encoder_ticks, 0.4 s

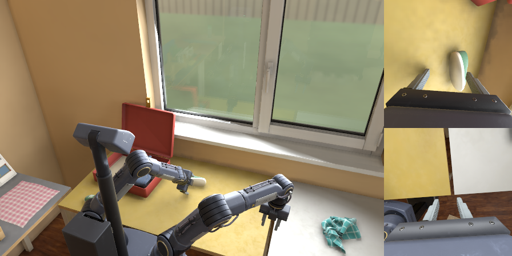R joints -65 -14 -99 84 -26 85 -36, 279 -542 203, 0 10 -100, 1 -99 -10, 44. L joints -65 61 -42 97 -17 13 145, 545 -54 47, 62 0 -79, 79 0 62, 91. Torso joints 419. Base. Camera -674 -630 1245, 78 35 -52, 39 -92 -3
1311,1884,918,3007,1753,3012,1641,44,1312,2740,1574,3154,1859,2201,3700,91,419,0,0,2048

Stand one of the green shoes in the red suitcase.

1310,1884,918,3007,1753,3012,1641,44,1357,2715,1621,3117,1862,2258,3670,91,419,0,0,2048
